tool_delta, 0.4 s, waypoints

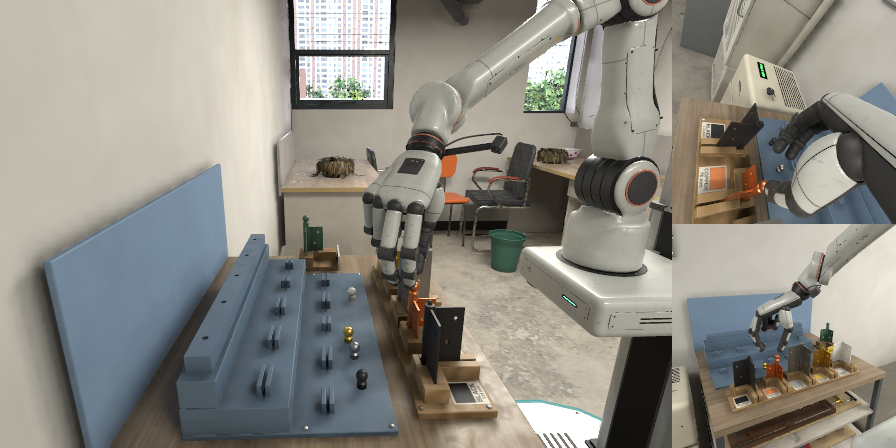R 121 257 600, -4 100 -5, -53 -6 -85, 42, tips 22 35 177, 34 97 178, 9 100 178, -14 57 89, -31 57 79. Base. Camera 359, 0 29 96, 100 0 0

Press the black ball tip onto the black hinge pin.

R489589523499500496502t500498500i500501500m500499500r500500504l500499503
